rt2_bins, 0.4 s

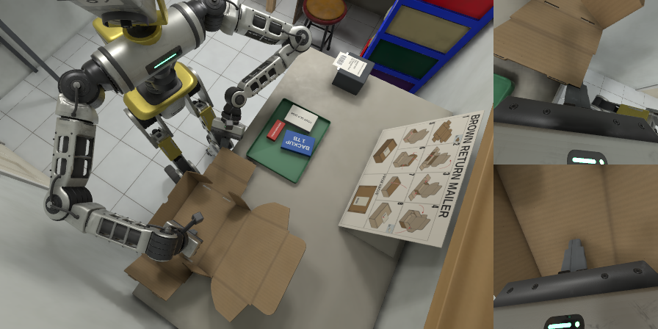R 482 -258 877, -6 25 -97, 97 25 0, 0. L 328 -3 859, 35 -66 -67, -88 -47 0, 0. Base. Camera 646 -188 1702, -25 25 -94, 68 74 1

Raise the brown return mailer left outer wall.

0 128 128 128 128 128 128 254 136 119 171 128 128 128 255 128 128 128
